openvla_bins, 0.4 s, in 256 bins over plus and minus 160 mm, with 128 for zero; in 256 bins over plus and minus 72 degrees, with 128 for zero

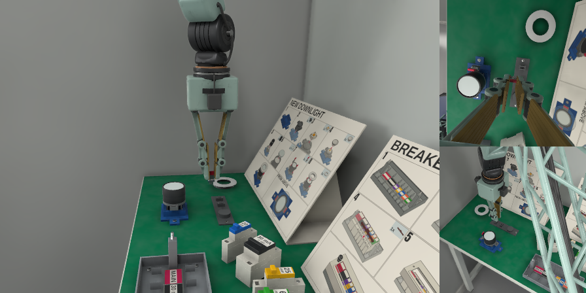R -21 60 859, -1 96 29, 99 -3 14, 13. Base. Camera 399, 1 -96 -27

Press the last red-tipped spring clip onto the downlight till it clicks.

82 118 78 128 128 128 13 128 128 128
